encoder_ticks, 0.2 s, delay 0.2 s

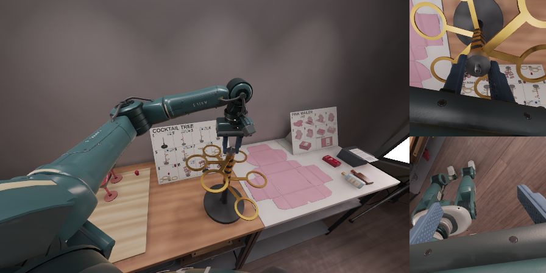R joints 145 72 -97 139 -43 106 -107, 215 -250 472, 0 0 -100, 0 -100 0, 110. L joints 89 29 -77 90 -91 102 -93, 493 114 344, 0 -1 -100, -45 89 -1, 32. Torso joints 495. Base. Head 25 34. Camera 109 38 661, 75 35 -56, 43 -90 0
3703,2866,945,3626,1557,3253,827,110,3058,2376,1169,3069,1012,3206,992,32,495,0,0,2048,2335,2439

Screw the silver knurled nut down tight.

3703,2865,945,3626,1557,3253,827,110,3059,2375,1169,3068,1013,3207,930,22,495,0,0,2048,2335,2439
